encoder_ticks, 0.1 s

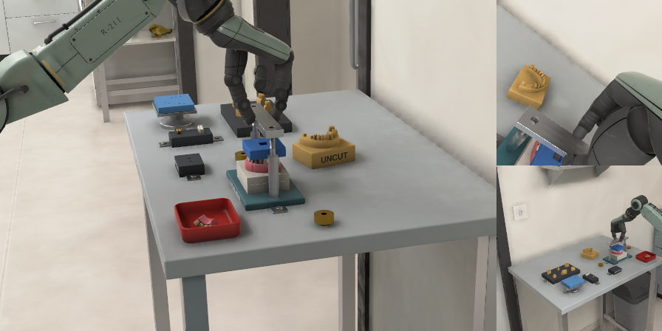R joints -2 30 93 -7 -86 10, 749 22 131, 1 0 -100, 99 -16 1, 11, tips 19 35 148, 21 77 150, 8 54 76, -13 51 68. Torso joints 677. Camera 297 -1141 495, 32 88 -34, 93 -36 -4
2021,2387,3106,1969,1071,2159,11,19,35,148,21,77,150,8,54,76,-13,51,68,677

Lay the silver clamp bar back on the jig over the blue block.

2021,2381,3099,1968,1084,2162,0,21,53,143,24,59,145,8,53,76,-13,51,67,677
